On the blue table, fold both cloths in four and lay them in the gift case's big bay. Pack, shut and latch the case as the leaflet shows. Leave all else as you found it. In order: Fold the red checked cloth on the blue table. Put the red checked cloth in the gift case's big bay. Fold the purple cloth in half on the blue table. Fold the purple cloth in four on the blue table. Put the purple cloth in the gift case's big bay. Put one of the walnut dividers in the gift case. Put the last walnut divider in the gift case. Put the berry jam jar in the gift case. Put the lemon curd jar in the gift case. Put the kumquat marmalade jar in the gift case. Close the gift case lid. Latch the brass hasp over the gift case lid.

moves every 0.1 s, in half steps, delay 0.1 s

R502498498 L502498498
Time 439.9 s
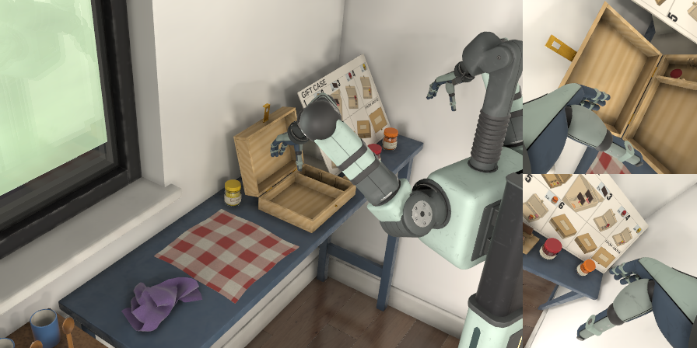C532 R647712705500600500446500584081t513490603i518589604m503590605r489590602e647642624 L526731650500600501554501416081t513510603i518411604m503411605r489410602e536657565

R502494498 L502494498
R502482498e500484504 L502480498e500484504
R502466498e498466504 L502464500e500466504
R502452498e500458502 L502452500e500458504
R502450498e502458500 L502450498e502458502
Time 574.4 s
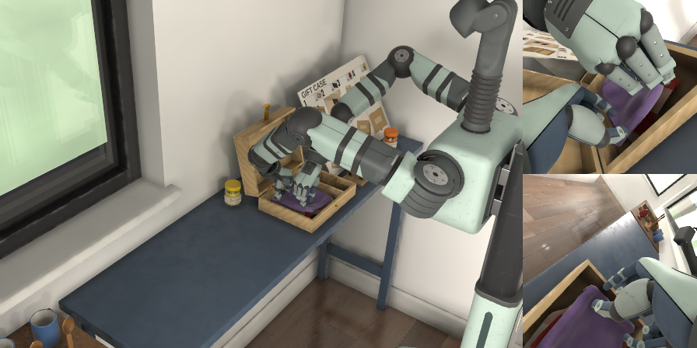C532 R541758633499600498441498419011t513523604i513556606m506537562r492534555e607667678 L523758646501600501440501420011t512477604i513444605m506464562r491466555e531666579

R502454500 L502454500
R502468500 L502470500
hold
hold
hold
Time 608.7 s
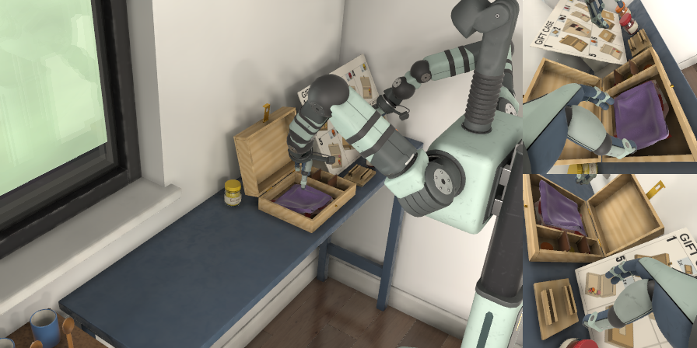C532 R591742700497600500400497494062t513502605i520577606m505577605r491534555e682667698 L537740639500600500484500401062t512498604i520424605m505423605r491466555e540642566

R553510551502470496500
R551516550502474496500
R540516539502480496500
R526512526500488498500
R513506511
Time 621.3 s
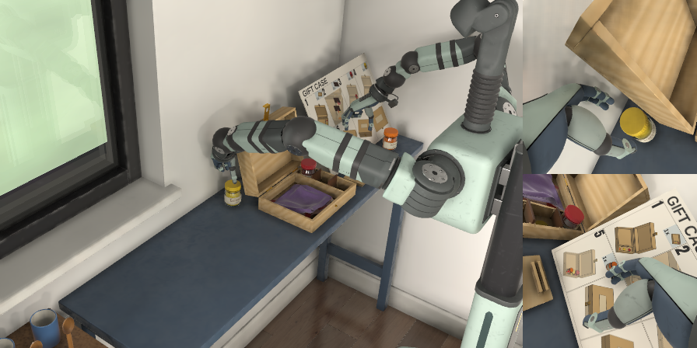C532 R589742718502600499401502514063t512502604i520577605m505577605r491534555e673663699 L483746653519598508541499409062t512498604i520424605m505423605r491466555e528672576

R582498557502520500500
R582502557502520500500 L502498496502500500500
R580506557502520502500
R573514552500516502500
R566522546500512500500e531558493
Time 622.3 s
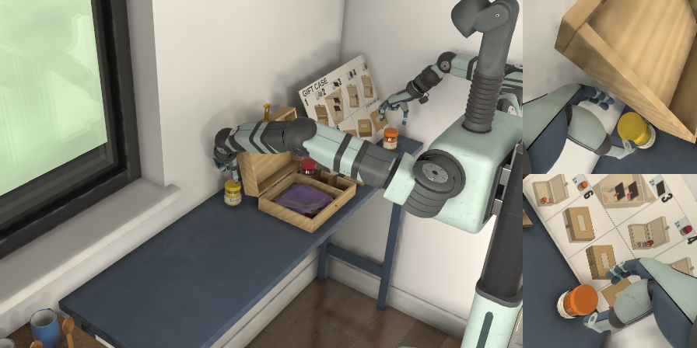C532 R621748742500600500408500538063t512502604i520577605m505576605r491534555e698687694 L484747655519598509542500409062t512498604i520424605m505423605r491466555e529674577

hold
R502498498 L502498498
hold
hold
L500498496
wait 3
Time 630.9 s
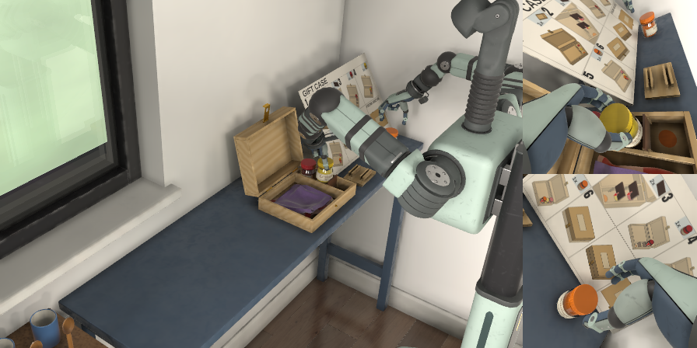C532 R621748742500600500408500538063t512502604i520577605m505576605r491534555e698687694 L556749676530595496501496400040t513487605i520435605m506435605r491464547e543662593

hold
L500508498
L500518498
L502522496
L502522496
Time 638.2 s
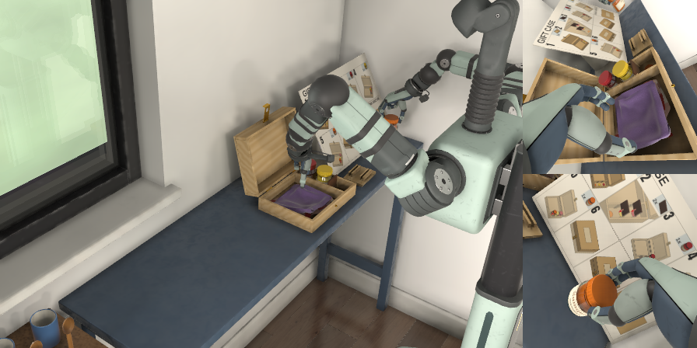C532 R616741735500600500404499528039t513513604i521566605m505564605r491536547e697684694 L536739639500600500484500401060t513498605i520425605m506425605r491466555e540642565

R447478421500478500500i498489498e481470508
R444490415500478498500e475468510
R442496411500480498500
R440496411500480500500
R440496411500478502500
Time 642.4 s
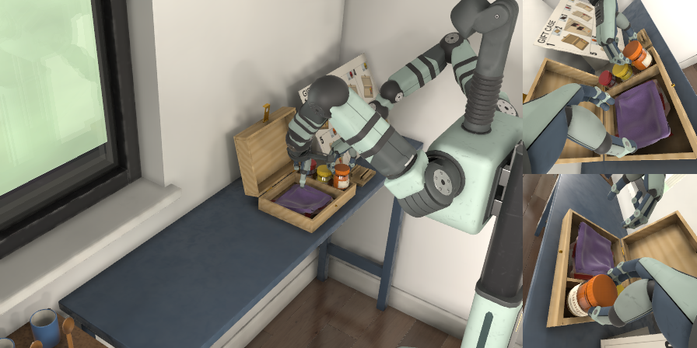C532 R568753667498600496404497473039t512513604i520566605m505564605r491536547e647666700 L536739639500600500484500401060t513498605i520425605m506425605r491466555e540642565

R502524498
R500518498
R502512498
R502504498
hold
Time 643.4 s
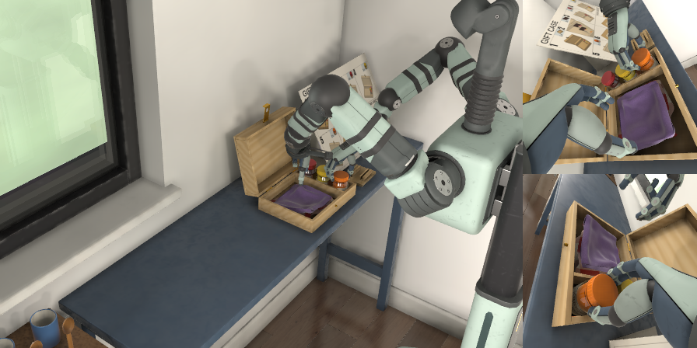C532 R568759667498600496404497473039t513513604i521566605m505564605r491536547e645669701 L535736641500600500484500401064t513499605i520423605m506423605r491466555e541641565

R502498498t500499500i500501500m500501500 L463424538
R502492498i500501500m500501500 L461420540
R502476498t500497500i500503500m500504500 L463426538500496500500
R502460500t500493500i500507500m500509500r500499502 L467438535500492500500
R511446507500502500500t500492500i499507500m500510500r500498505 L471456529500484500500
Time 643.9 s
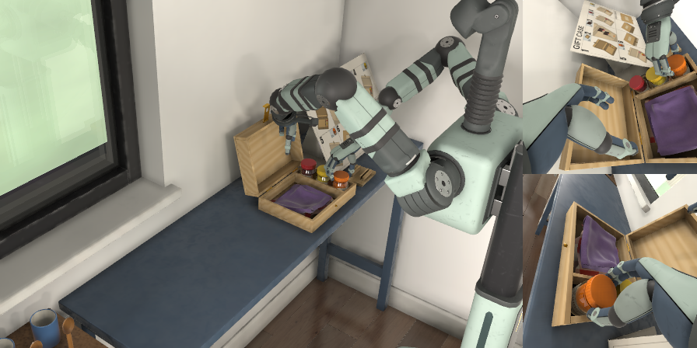C532 R568756667498600496404497473046t512510605i521570605m505567605r491536547e647666700 L524715652500600499486500401065t513500605i520422605m506422605r491466555e545638568

R520440518500504500500t500495500i499504500m500506500r500498506 L474476522498476500500
R533448535502506498500 L478490518498470500500
R547458552504510498500r500500503e570494502 L477496516498466500500
R556474563502510498500r500500502 L477500516498466500500
R559488569502510498500 L478498518498466500500
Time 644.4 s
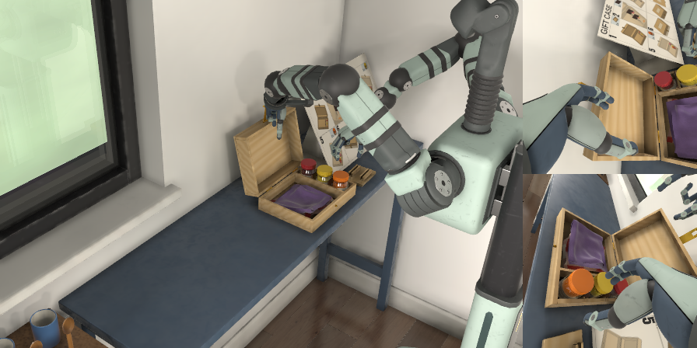C532 R577742677499600498402498479059t512504605i520575605m505575605r491534554e665663700 L516710658501600498512497401065t513500605i520422605m506422605r491466555e547638574

R557492569504510498500 L479498516498466500500
R552488562502508500500 L477500514498468500500
R540488545502506500500 L475500514498466500500
R527492528502504498500 L477498514498466500500
R513494513r500500501 L477498514498468500500
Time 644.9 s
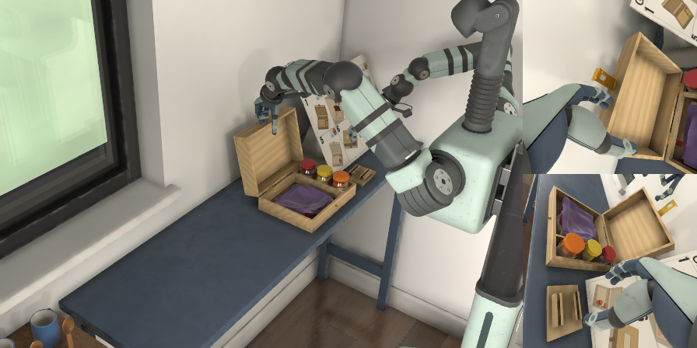C532 R590740694499600500401499486059t512504605i520575605m505575605r491534555e680668698 L510710664503600496543495410065t513500605i520422605m506422605r491466555e550640582

L475498514498468500500
L475498514498466500500
L477498514496466500500
L479498514498468500500
L483498512498472500500
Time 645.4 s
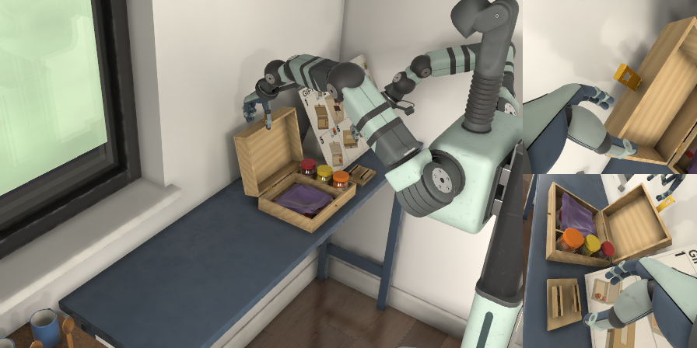C532 R591740695500600500401500487059t512504605i520575605m505575605r491534556e681668698 L504710668505600495567492426065t513500605i520422605m506422605r491466555e553645590

L487498507498478500500
L492498505500486500500
L496500500500494500500
L498498496500498500500
hold
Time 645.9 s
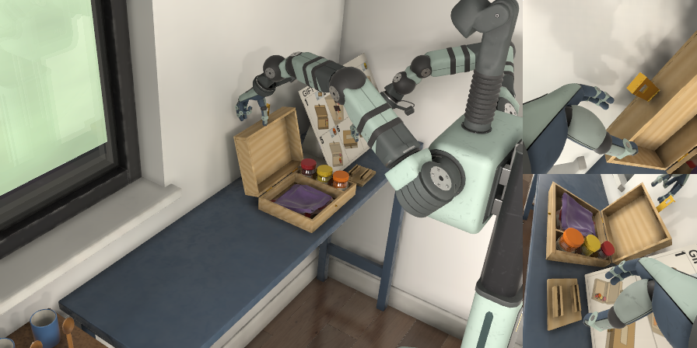C532 R591740695500600500401500487059t512504605i520575605m505575605r491534556e681668698 L500710671507600494579491440065t513500605i520422605m506422605r491466555e555651597

R500498498
hold
hold
L502500496
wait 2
L500510498
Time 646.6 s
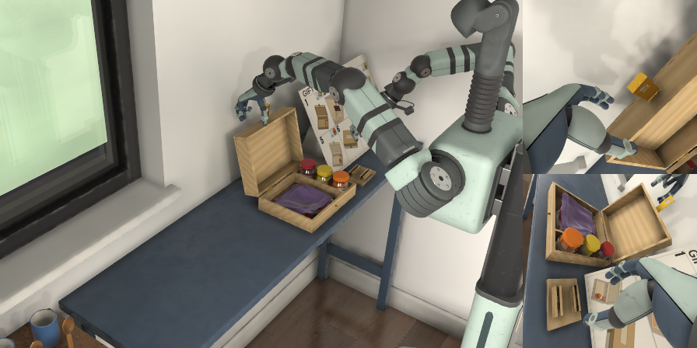C532 R591740695500600500401500486059t512504605i520575605m505575605r491534556e681667698 L500710671507600494579491440065t513500605i520422605m506422605r491466555e555651597

L500522498
L502534498
L506538495
L513534487500502500500
L524522478502506502500
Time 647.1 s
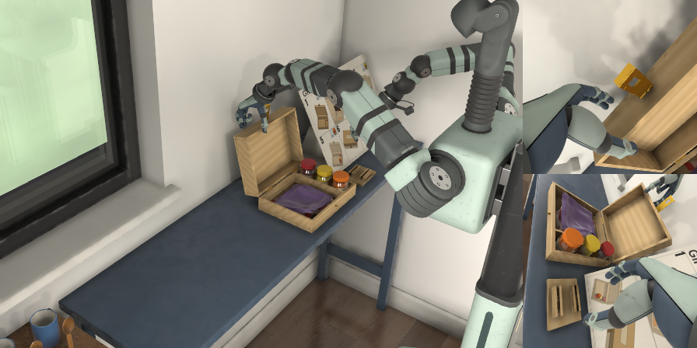C532 R591740695500600500401500487059t512504605i520575605m505575605r491534556e681667698 L501718671507600494579491439065t513500605i520422605m506422605r491466555e554652597

L539502464505512506500
L552490455509516509500
L556488453515516515500e496444436
L554494455520514520500
L550500457522512522500i499501500
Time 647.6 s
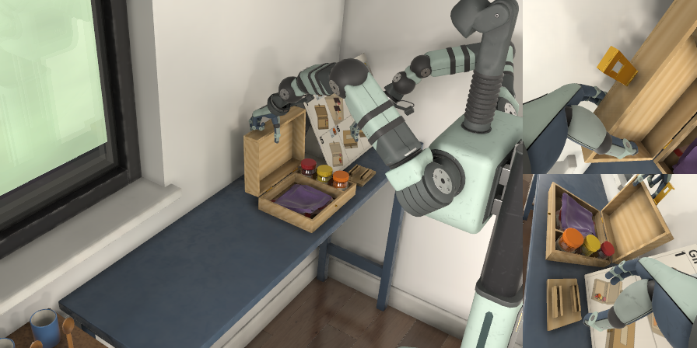C532 R591740695500600500401500486059t512504605i520575605m505575605r491534556e681667698 L513718661497600503571505430066t513500605i520421605m506422605r491466555e554637581

L547506462524512522500
L545508462524512522500
L543510462524514520500
L543514462526514520500
L541518464528512520500i501500500
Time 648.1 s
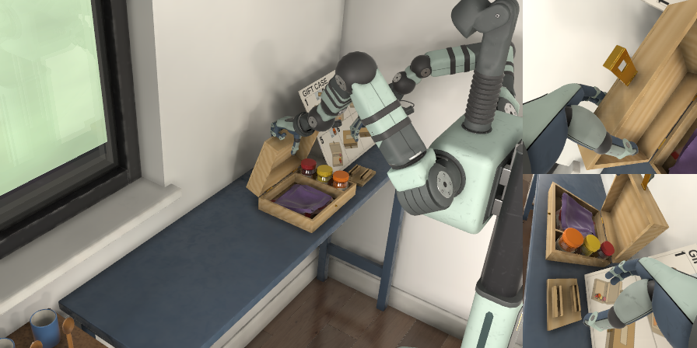C532 R591740695500600500401500486059t512504605i520575605m505575605r491534556e681667698 L525720652478593528558536427066t513500605i519421605m506422605r491466555e554632573

L541522466528512520500
L539524468526512520500
L534524473521512514500e484526524
L520514480517506510500e505516532
L507504487511500505500e510508525
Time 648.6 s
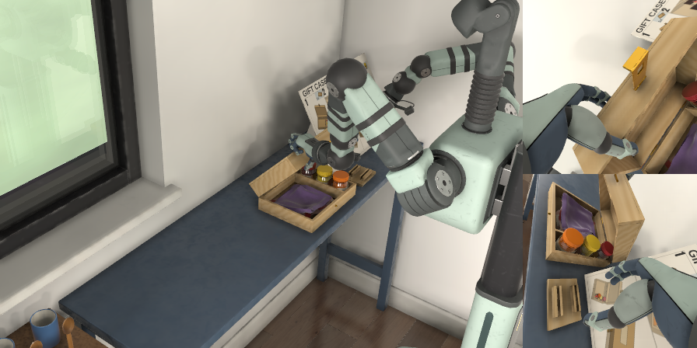C532 R591740695500600500401500486059t512504605i520575605m505575605r491534556e681667698 L534726645468581549543559432066t513500605i520421605m506422605r491466555e550637576

L502500496504500502500e505504512
hold
L500498498
hold
hold
L500498500
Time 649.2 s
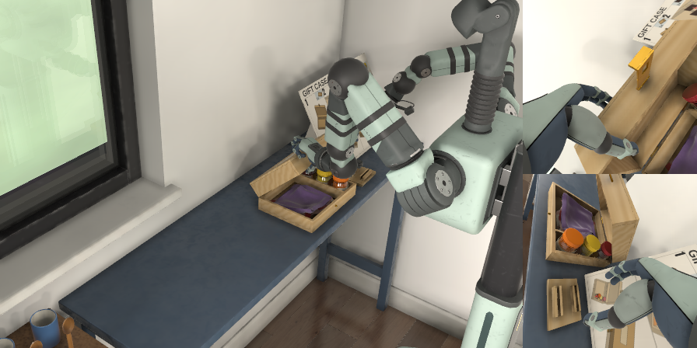C532 R591740695500600500401500486059t512504605i520575605m505575605r491534556e681668698 L535726644466578553542563434067t513500605i520421605m506422605r491466555e551638579

hold
L500498498
hold
Lt499498500
hold
L506504497502500502500t499503500i500496500m500496500
L518514494504500504500t500508500i500493500m500492500
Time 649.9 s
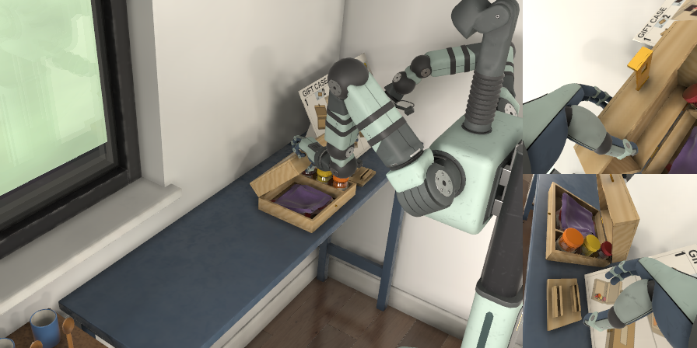C532 R591740695500600500401500486059t512504605i520575605m505575605r491534556e681668698 L535726644466577553542563435066t512500605i520421605m506422605r491466555e551638579

L527526489509500505500t500511499i500491500m500490500e545522578
L533536487511500505500e557536595
L535546489508500503500i500497499m500496500e525552572
L525552490504500502500e488560541
L515554489e474558526
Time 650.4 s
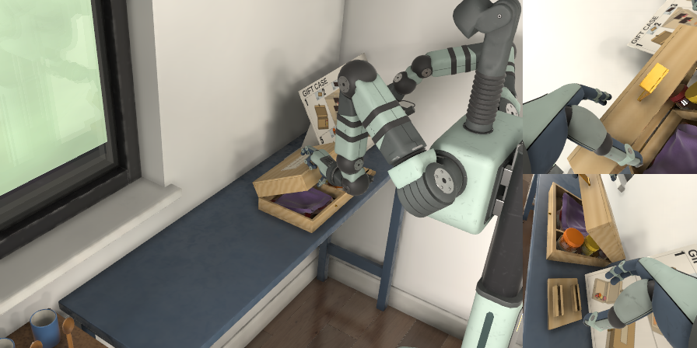C532 R591740695500600500401500487059t512504605i520575605m505575605r491534556e680668698 L543735642462572558539569439081t512512603i520413605m506411606r491466553e559645595

L511554489t501499501r500500503e474558522
L507550493t500498501r500500505e482554522
L508542495t499495502r500500504e488546517
L507534493r500500503e485542511
L507532493t498491503e487540509
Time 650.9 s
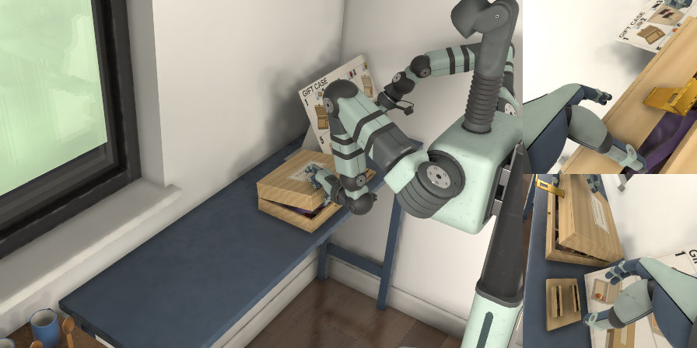C532 R591740695500600500401500487059t512504605i520575605m505575605r491534556e680668698 L547748639463572558539569439081t514516601i520413605m506411606r492466556e552660600

L507526493t498491503r500501501e493534509
L507516493t498491503e497522506
L505508493t498492502r500501500e498512504
L507506491t499492502e496508502
L509502491t499493502r501501499e496508500
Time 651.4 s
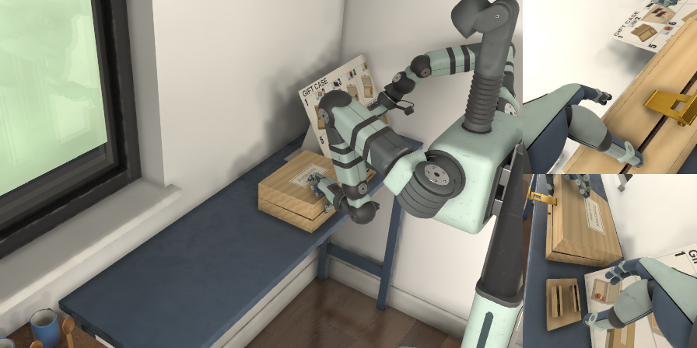C532 R591740695500600500401500487059t512504605i520575605m505575605r491534556e681667698 L549753638463572558539569439081t513510603i520413605m506411606r491467558e550668602

L511498493r500500498e498506500
L514496495e498504498
L516492495t500503499r500499499e493500495
L514492495t501505498e496500496
Le498500498
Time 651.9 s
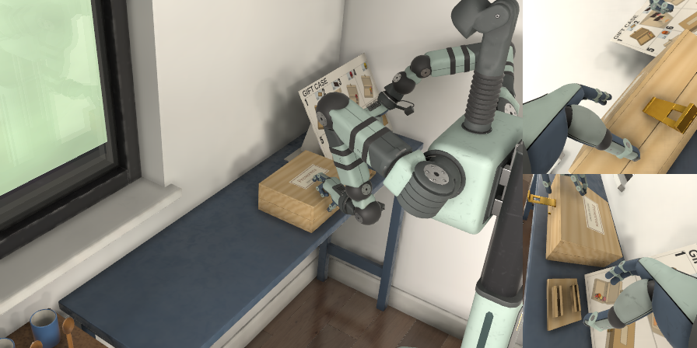C532 R591740695500600500401500486059t512504605i520575605m505575605r491534556e681667698 L552752637462572558539569439081t512507604i520413605m506411606r492466556e549669602

Lt501503499
hold
Lt500501500
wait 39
L512488503
L525478512
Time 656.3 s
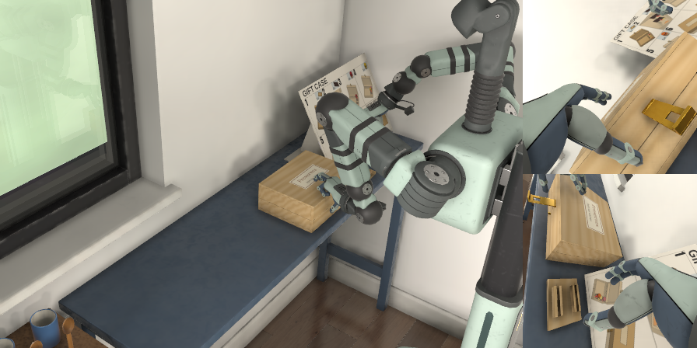C532 R591740695500600500401500487059t512504605i520575605m505575605r491534556e681667698 L553752637462572558539569439081t512510603i520412605m506411606r492466556e548669601

L532476521
L533482529
L529492533
L525502532
L516514523
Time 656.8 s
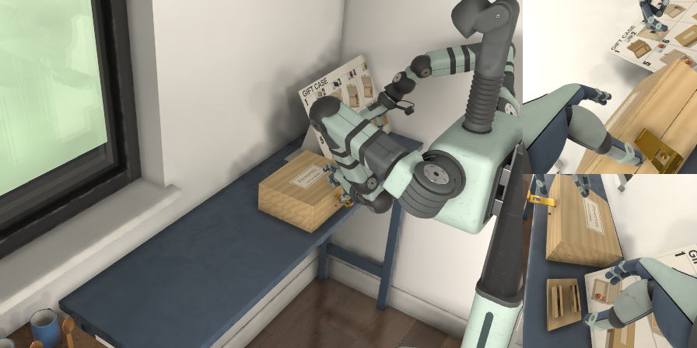C532 R591740695500600500401500487059t512504605i520575605m505575605r491534556e681667698 L561748645462572558539569439081t512510603i520412605m506411606r492466556e544672598

L505522512
L497522506
L490520505
L488514505
L489510507
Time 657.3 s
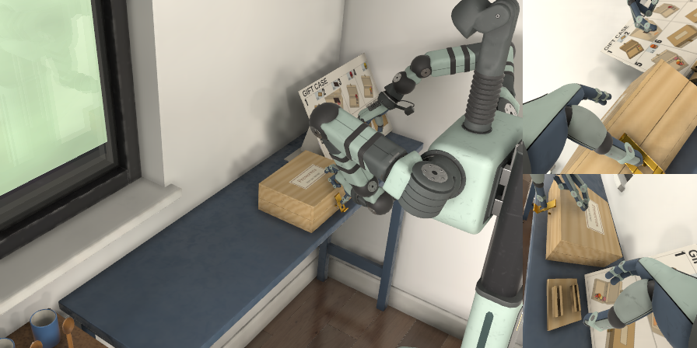C532 R591740695500600500401500487059t512504605i520575605m505575605r491534556e681667698 L561753648462572558539569439081t512510603i520412605m506411606r492466556e545676601

L490506505
L492502503
hold
L496500500
hold
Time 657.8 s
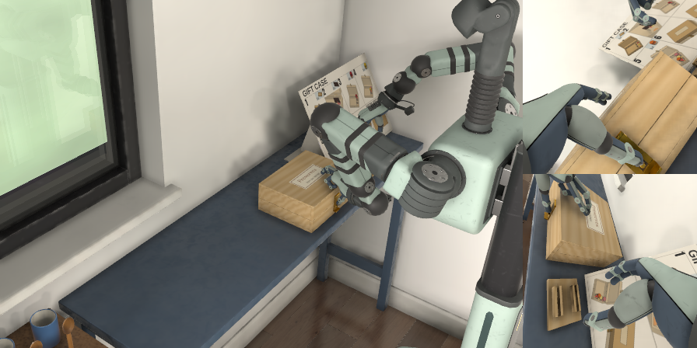C532 R591740695500600500401500487059t512504605i520575605m505575605r491534556e681667698 L559754650462572558539569439081t513511603i520412605m506411606r492466555e546676601

Lr499500501
hold
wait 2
L504496496r500501501
L509490491498500498500
L511478487494500497500
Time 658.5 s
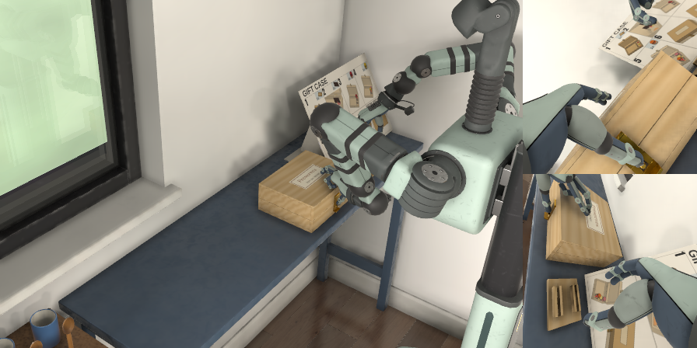C532 R591740695500600500401500487059t512504605i520575605m505575605r491534556e680667698 L559754650462572558539569439081t513511603i520412605m506411606r491466556e545675601

L511468485489500493500r501500499
L507458487483500488500
L503452492479502486500
L506456495483504486500
L498460496487502489500e455652384
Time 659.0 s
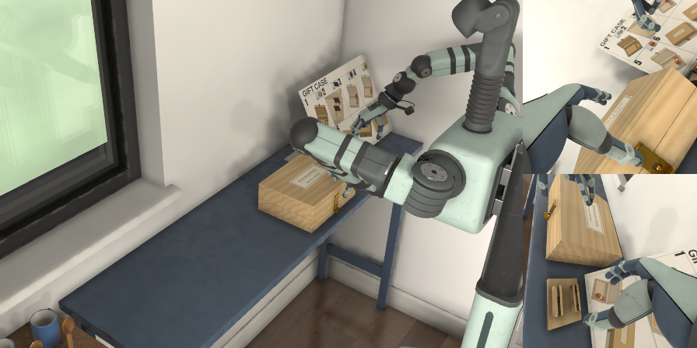C532 R591740695500600500401500487059t512504605i520575605m505575605r491534556e681667698 L561744647470584546545555430081t513511603i520412605m506411606r492467555e526687574

L494464499487502491500e494668410
L490466497485500491500e529666441
L485464493483500492500e554646475
L485468491481500490500e557604505
L489476493485500491500e540556520
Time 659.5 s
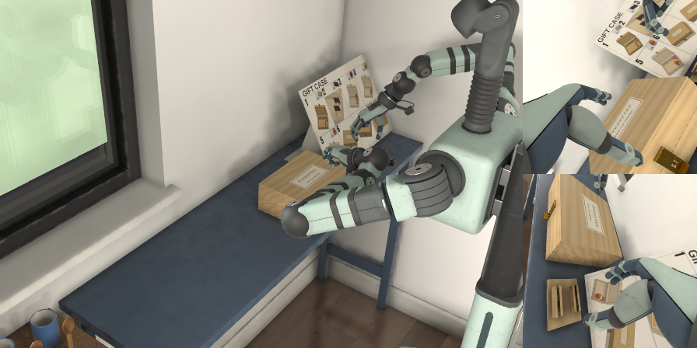C532 R591740695500600500401500487059t512504605i520575605m505575605r491534556e681668698 L559735645479593532550538422081t513511603i520412605m506411606r492467555e533728561

L496484496491500493500
hold
hold
hold
hold
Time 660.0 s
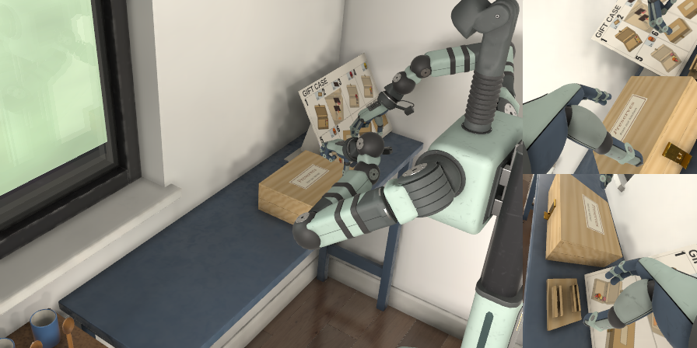C532 R591740695500600500401500486059t512504605i520575605m505575605r491534556e681668698 L558732644484595526551531420081t513511603i520412605m506411606r492467555e536731564

hold
L502500496
hold
hold
hold
hold
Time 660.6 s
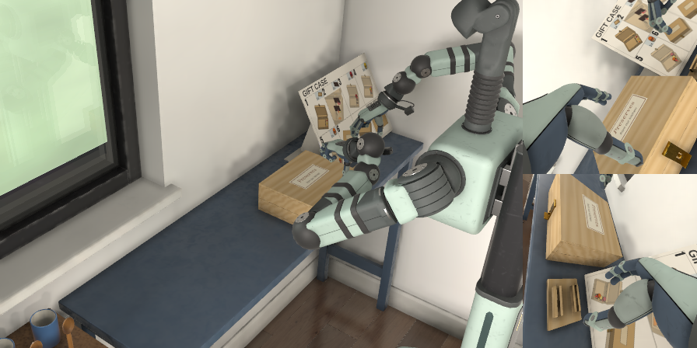C532 R591740695500600500401500487059t512504605i520575605m505575605r491534556e681668698 L558732644483595526551531420081t513511603i520412605m506411606r492467555e536731564

hold
hold
hold
hold
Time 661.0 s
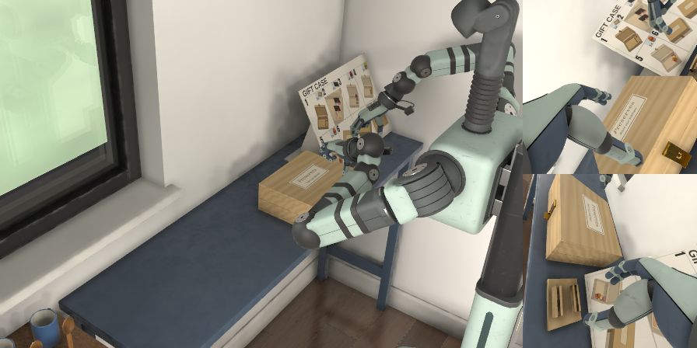C532 R591740695500600500401500487059t512504605i520575605m505575605r491534556e681668698 L558732644483595526551531420081t513511603i520412605m506411606r492467555e536731564

hold
hold
hold
hold
hold
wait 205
done
